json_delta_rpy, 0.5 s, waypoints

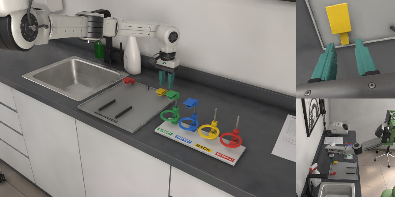R 960 -7 66, 0 0 -100, -7 100 0, 33. Base. Camera 26 -685 647, 67 56 -50, 65 -76 1

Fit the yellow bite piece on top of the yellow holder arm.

{"arm": {"position": {"x": -1.1, "y": -1.1, "z": -38.3}, "rotation": {"roll": 0.0, "pitch": -0.1, "yaw": 0.0}}, "base": {"forward": 0.1, "left": 0.2, "turn_left": 0.0}}
